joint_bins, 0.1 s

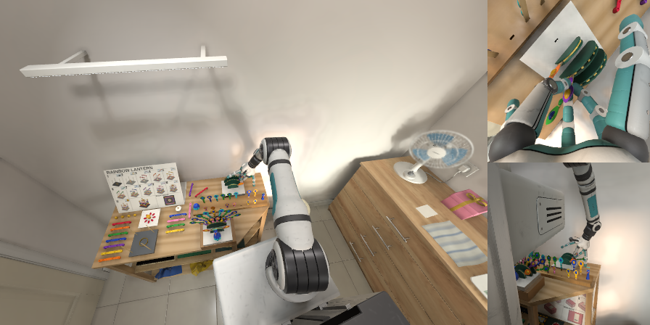R joints 15 75 67 41 46 -29, 695 -50 90, 11 46 -88, 95 -30 -4, 3, tips 0 -7 147, 101 -33 138, 7 8 148, -7 8 148, -101 -33 139. Torso joints 873. Base. Camera 19 160 1038, 63 -22 -74, -32 -95 0

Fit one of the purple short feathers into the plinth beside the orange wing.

128 128 128 128 128 128 7 128 128 128 128 128 128 129 128 128 128 128 128 128 128 128 128 128 128 128
